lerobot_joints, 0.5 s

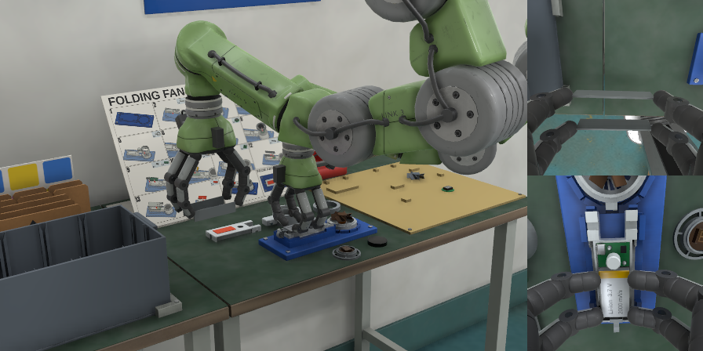R joints -26 4 26 79 129 137 -13, 464 -4 815, 1 1 -100, -98 22 0, 22, tips 18 -19 130, 18 18 130, -18 19 130, -18 -19 130. L joints 2 -26 88 49 123 145 -161, 471 209 930, 0 0 -100, -21 -98 0, 75, tips 18 43 146, 18 -48 146, -18 -46 146, -18 46 146. Torso joints 718. Base. Camera -369 913 1327, 68 -67 -31, -71 -70 -3
{"right_j1.pos": -26.5, "right_j2.pos": 3.6, "right_j3.pos": 25.6, "right_j4.pos": 78.8, "right_j5.pos": 128.9, "right_j6.pos": 136.9, "right_j7.pos": -12.6, "right_grip.pos": 17, "right_thumb_x.pos": 18.4, "right_thumb_y.pos": -19.2, "right_thumb_z.pos": 130.3, "right_index_x.pos": 18.4, "right_index_y.pos": 18.4, "right_index_z.pos": 130.0, "right_middle_x.pos": -18.4, "right_middle_y.pos": 18.6, "right_middle_z.pos": 129.9, "right_ring_x.pos": -18.4, "right_ring_y.pos": -19.1, "right_ring_z.pos": 129.7, "left_j1.pos": 1.8, "left_j2.pos": -25.9, "left_j3.pos": 87.8, "left_j4.pos": 49.4, "left_j5.pos": 122.5, "left_j6.pos": 144.9, "left_j7.pos": -161.4, "left_grip.pos": 60, "left_thumb_x.pos": 18.2, "left_thumb_y.pos": 43.2, "left_thumb_z.pos": 146.0, "left_index_x.pos": 18.4, "left_index_y.pos": -48.2, "left_index_z.pos": 146.3, "left_middle_x.pos": -18.4, "left_middle_y.pos": -46.5, "left_middle_z.pos": 146.4, "left_ring_x.pos": -18.4, "left_ring_y.pos": 45.7, "left_ring_z.pos": 146.3, "t1.pos": 717.7, "forward.pos": 0.0, "left.pos": 0.0, "turn_left.pos": 0.0}

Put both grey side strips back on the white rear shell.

{"right_j1.pos": -26.9, "right_j2.pos": 4.5, "right_j3.pos": 24.8, "right_j4.pos": 77.6, "right_j5.pos": 128.8, "right_j6.pos": 136.2, "right_j7.pos": -11.9, "right_grip.pos": 6, "right_thumb_x.pos": 18.4, "right_thumb_y.pos": -14.5, "right_thumb_z.pos": 128.0, "right_index_x.pos": 18.4, "right_index_y.pos": 11.3, "right_index_z.pos": 126.8, "right_middle_x.pos": -18.4, "right_middle_y.pos": 11.7, "right_middle_z.pos": 126.7, "right_ring_x.pos": -18.4, "right_ring_y.pos": -12.1, "right_ring_z.pos": 126.5, "left_j1.pos": 1.8, "left_j2.pos": -25.6, "left_j3.pos": 87.7, "left_j4.pos": 49.2, "left_j5.pos": 122.6, "left_j6.pos": 144.8, "left_j7.pos": -161.4, "left_grip.pos": 48, "left_thumb_x.pos": 18.1, "left_thumb_y.pos": 38.7, "left_thumb_z.pos": 145.7, "left_index_x.pos": 18.4, "left_index_y.pos": -42.9, "left_index_z.pos": 146.4, "left_middle_x.pos": -18.4, "left_middle_y.pos": -42.5, "left_middle_z.pos": 146.4, "left_ring_x.pos": -18.4, "left_ring_y.pos": 42.5, "left_ring_z.pos": 146.3, "t1.pos": 717.6, "forward.pos": 0.0, "left.pos": 0.1, "turn_left.pos": 0.0}
